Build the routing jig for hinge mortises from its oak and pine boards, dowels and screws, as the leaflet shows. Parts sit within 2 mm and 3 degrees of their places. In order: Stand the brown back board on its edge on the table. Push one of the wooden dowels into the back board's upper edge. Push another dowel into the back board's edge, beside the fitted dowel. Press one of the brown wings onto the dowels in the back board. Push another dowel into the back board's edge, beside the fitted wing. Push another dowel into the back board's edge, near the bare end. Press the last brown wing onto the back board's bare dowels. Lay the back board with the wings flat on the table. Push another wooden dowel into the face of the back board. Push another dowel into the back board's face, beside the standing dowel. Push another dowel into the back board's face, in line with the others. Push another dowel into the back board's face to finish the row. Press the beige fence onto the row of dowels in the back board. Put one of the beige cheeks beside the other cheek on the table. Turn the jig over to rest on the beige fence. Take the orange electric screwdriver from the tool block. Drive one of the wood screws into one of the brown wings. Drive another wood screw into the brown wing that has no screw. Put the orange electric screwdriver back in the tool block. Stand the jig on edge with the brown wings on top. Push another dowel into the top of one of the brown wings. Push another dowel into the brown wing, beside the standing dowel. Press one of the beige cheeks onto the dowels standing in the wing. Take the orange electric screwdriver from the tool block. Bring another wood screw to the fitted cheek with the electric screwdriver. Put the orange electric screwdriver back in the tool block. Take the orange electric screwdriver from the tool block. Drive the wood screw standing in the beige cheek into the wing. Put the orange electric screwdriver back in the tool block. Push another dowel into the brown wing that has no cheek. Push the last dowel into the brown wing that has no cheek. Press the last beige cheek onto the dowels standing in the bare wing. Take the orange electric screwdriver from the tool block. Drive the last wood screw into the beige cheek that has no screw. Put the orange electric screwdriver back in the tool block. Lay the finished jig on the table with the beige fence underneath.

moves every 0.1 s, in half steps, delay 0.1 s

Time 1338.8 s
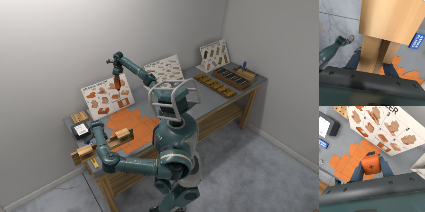C539 R409733617479598502512500599042e479714584 L404775471500600498445502584058e438717405

B489498492
B489498492
B489498492
B489498492
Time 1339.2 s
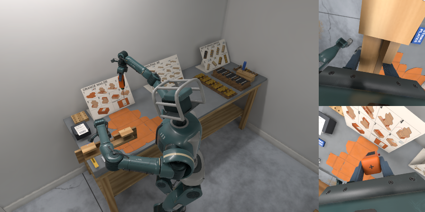C539 R418733621479598503514500599042e486714586 L409775475500600498447502585058e441717408

B489498492
B489498493
B490498493
B490498493
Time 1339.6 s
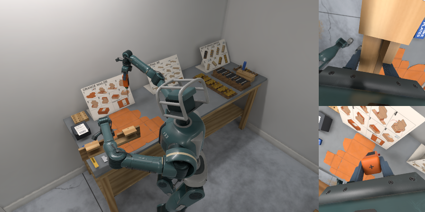C539 R426733624479598503517500599042e494714588 L414775478500600498449502586058e445717411

B490498493
B490498493
B491499493
B492499494
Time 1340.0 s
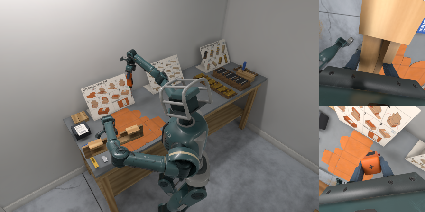C539 R434733627479598504519500598042e501714589 L418775481500600498451502587058e448717413

B492499495
B492498495
B492498494
B493499495
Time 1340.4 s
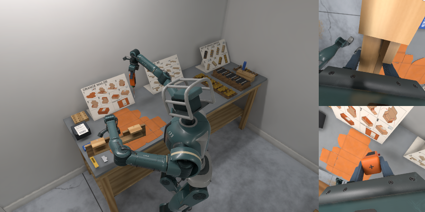C539 R440733629480598504520500598042e506714590 L422775484500600498452502588058e450717415

B494499496
B495499496
B495499496
B495499497
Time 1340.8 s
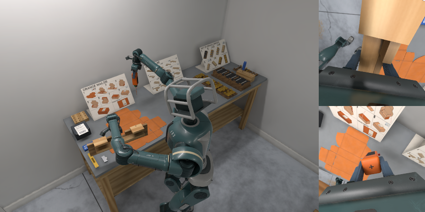C539 R444733630480598504522500598042e511714591 L425775485500600498454502589058e452717416

B496499497
B497499498
B498500498
B498500499
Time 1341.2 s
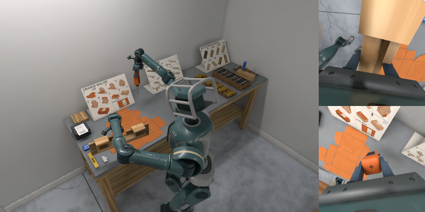C539 R447733631480598505522500598042e514714592 L427775487500600498454502589058e454717417

hold
hold
B499500499
hold
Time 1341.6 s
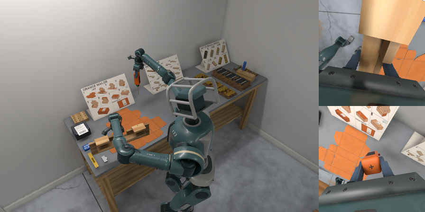C539 R448733631480598505522500597042e515714592 L427775487500600498454502589058e454717418

B498500499
hold
hold
B499499499
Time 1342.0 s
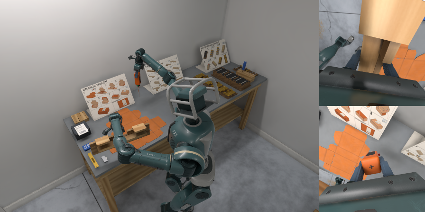C539 R449733632480598505523500597042e516714592 L428775487500600498455502589058e455717418

B498499498
hold
B497500498
B496499497
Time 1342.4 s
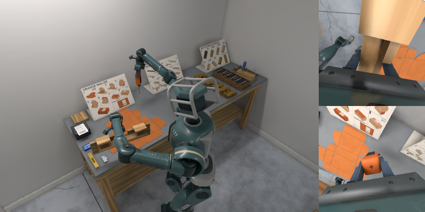C539 R451733632480598505523500597042e517714592 L429775488500600498455502589058e455717418

B495499496
B495499496
B495499496
B494499496
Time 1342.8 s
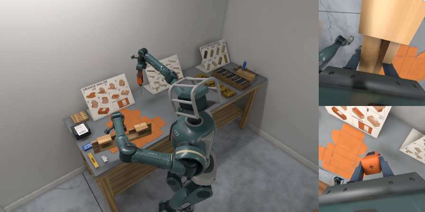C539 R454733633480598505524500597042e520714592 L431775489500600498456502590058e457717419

B493499496
B493499495
B493499494
B492498494
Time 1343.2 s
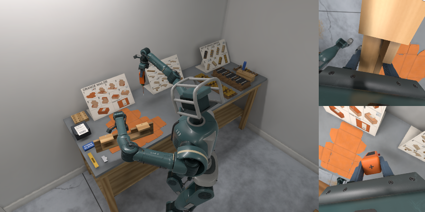C539 R460733635480598505525500597042e524714593 L434775491500600498457502590058e459717421

B491498494
B491498494
B491499494
B490498493
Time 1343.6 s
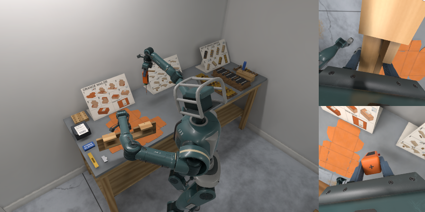C539 R467733637480598506527500596042e530714594 L439775493500600498459502591058e462717423

B490498493
B490498493
B490498493
B489498492
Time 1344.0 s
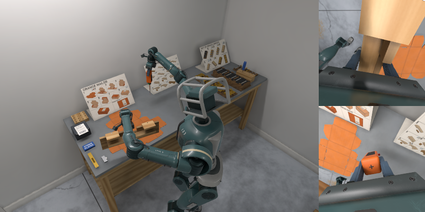C539 R474733639480598506529500596042e537714594 L443775496500600498461502592058e465717425

B489498492
B489498492
B489498492
B489498492
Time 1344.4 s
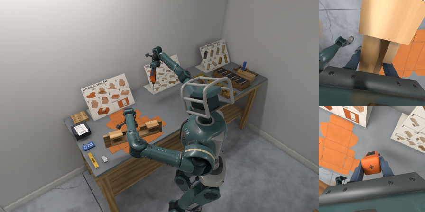C539 R483733641480598506531500595042e545714595 L449775499500600498463502593058e469717427

B489498492
B488498492
B488498492
B489498492
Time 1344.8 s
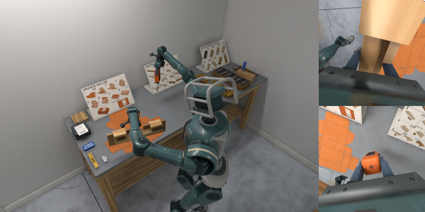C539 R491733642480598507533500594042e553714595 L454775501500600498465502594058e473717429

B490498492
B489498492
B489498493
B490498493
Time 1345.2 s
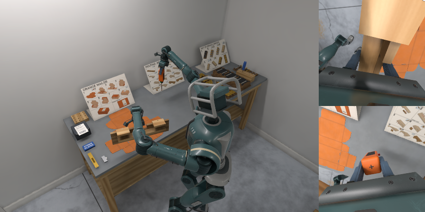C539 R501734644481598507536500593042e560714595 L460776504500600498467502595058e477717431

B490498493
B490499493
B491499493
B491498494
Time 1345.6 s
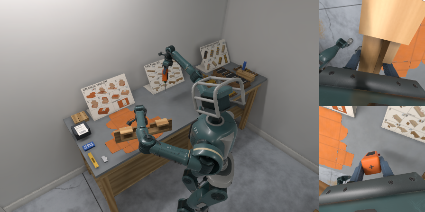C539 R509734645481598508538500593042e568714595 L465775506500600498469502595058e481717433

B491498494
B492498494
B493499494
B493499495
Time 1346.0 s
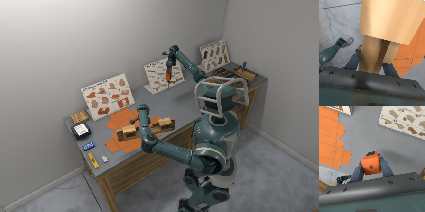C539 R516733646481598508539500592042e574714595 L470775508500600498471502596058e484717434

B493499496
B494499496
B494499496
B495499496
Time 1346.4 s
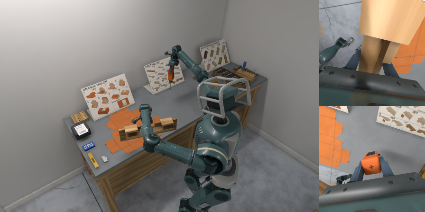C539 R521733647481598508541500591042e578714595 L473775509500600498472502596058e486717435

B496499497
B496499497
hold
B497500498
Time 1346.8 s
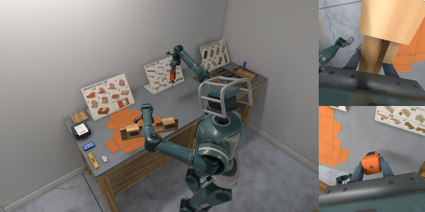C539 R525733647481598509541500591042e582714595 L475775510500600498473502596058e488717436

hold
B498500499
hold
B498499499
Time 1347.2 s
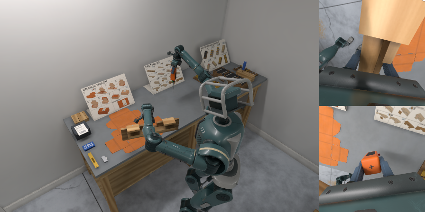C539 R526733647481598509542500591042e583714595 L476775510500600498473502596058e489717436

B497499497
B496499497
hold
B500499499
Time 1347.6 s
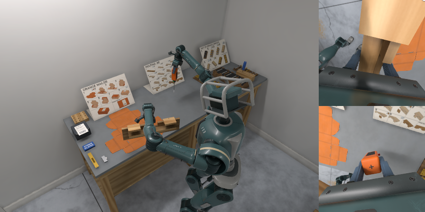C539 R529733647481598509542500591042e585714595 L478775510500600498474502597058e490717437

B501497498
B501495496
B500493495
B500492494
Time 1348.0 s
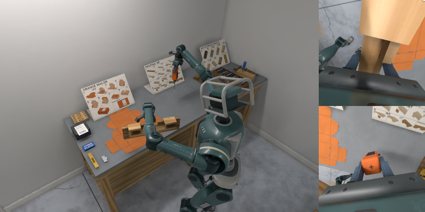C539 R530733649481598509543500590042e586714596 L478775513500600498475502597058e490717439

B500491494
B501491493
B501490493
B501490493
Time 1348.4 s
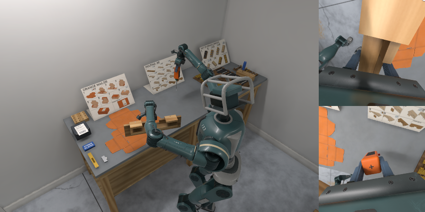C539 R535733654481598509545500589042e590714599 L480775518500600498477502597058e491717444

B500489493
B500490492
B501490493
B501491493
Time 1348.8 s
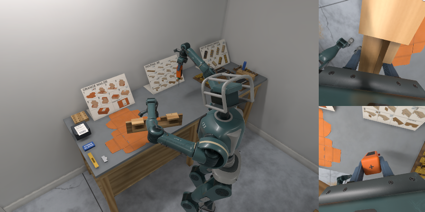C539 R540733660481598510547500588042e594714604 L483775525500600498479502598058e491717450

B501492494
B500494495
B500495497
B500497498
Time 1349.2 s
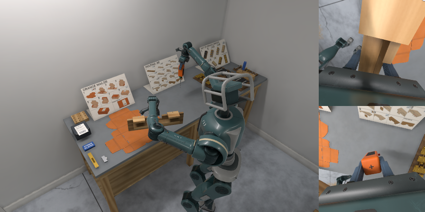C539 R544734663482598510548500588042e597714607 L485775530500600498480502598058e492717456

hold
B500499499
B500498499
B500497498
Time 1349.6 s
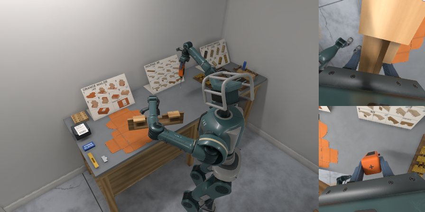C539 R545733664482598510548500588042e598714608 L485775531500600498481502598058e492717457

B500495496
B501493495
B501492494
B501491494
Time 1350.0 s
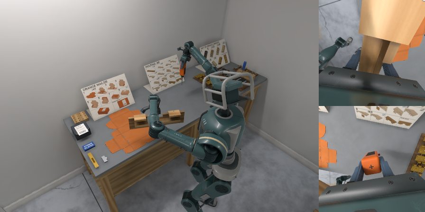C539 R548733667482598510549500587042e600714609 L487775534500600498482502598058e493717460

B500490493
B500490493
B500490492
B501490492
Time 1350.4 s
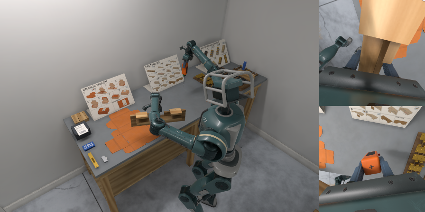C539 R553733672482598511551500586042e604714613 L489775540499600498484502599058e494717465

B501490493
B501490493
B500491494
B500492494
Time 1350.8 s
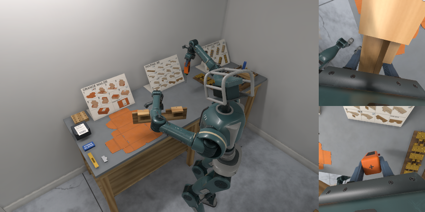C539 R559733677482598511553500585042e608714617 L492775547499600498486502599058e495717472

B500494496
B501495497
B501497498
hold
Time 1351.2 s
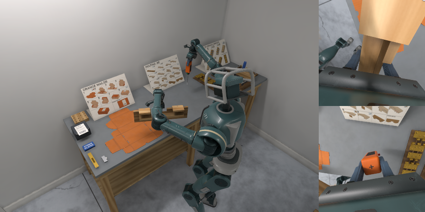C539 R562733679482598511554500584042e611714619 L494775550499600498487502599058e496717476

B500499499
B500498498
B500497497
B500495496
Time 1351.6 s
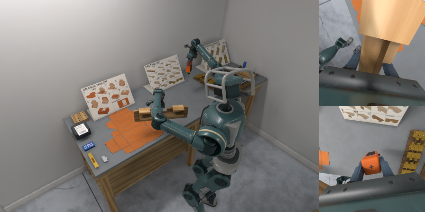C539 R563733680482598511554500584042e612714620 L494775551499600498488502599058e496717477

B500493496
B500492495
B501491493
B501490492
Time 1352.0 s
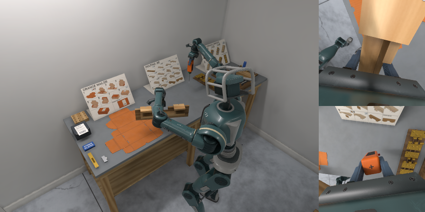C539 R567733683483598512555500583042e615714622 L497775556499600498489502599058e497717480

B501489493
B500490493
B500490492
B501490492
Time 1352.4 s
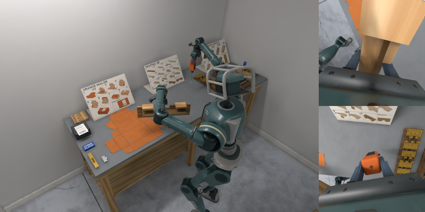C539 R573734688483598512557500582042e620714626 L500775562499600498491502600058e499717487

B501490493
B501491494
B500493495
B500494496
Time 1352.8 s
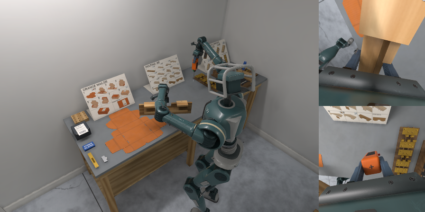C539 R579734692483598512559500581042e624714629 L503775568499600498493502600058e500717493

B500496497
B500497498
hold
B500499499
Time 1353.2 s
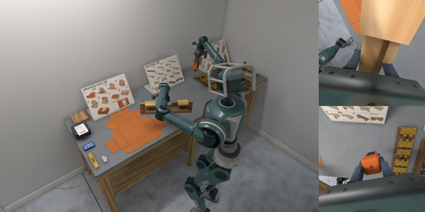C539 R581733694483598512560500580042e626714631 L504775570499600498494502600058e501717496

B501498498
B501496497
B500494496
B500493495
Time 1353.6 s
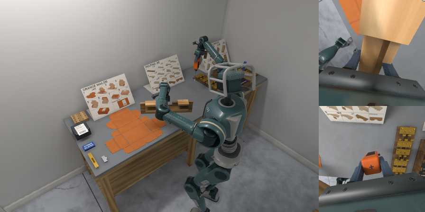C539 R583733695483598513560500580042e627714632 L505775572499600498495502600058e501717497

B500492494
B501491494
B501490493
B501490492
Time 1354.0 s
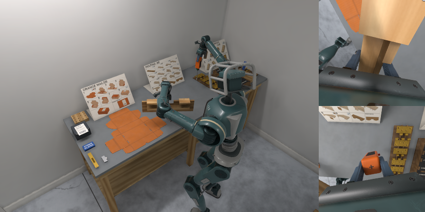C539 R588733699483598513561500579042e631714634 L508775576499600498496502600058e503717501

B500489492
B500489493
B501490493
B501491493
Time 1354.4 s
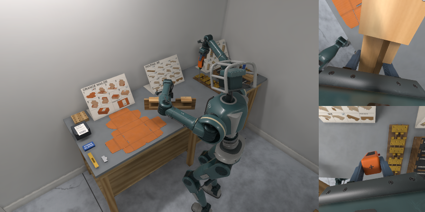C539 R595733703484598513563500577042e636714638 L512775583499600498499502600058e505717508

B501492494
B500493495
B500494496
B500496497
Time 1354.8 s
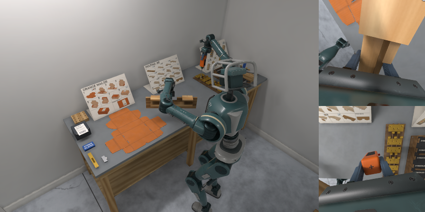C539 R600733706484598513565500576042e640714640 L515775587499600498500502600058e507717513

B500497498
hold
hold
B500498498
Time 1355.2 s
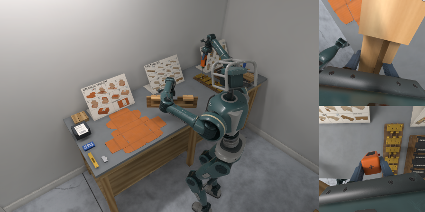C539 R601733707484598513565500576042e642714641 L516775589499600498501502600058e508717515

B501496497
B501494496
B501493495
B500491494
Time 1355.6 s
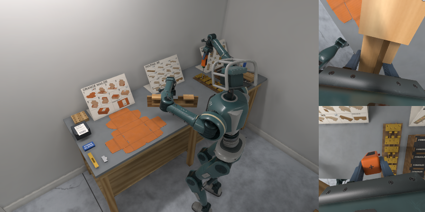C539 R603733708484598514565500576042e643714642 L517775591499600498502502600058e508717517

B500490493
B500490493
B501490492
B501490492
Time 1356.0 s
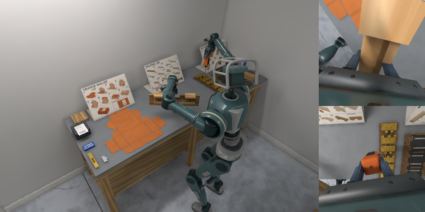C539 R610734712484598514567500574042e648714645 L521775596499600498504502600058e511717522

B501490492
B500490493
B500491494
B501492494
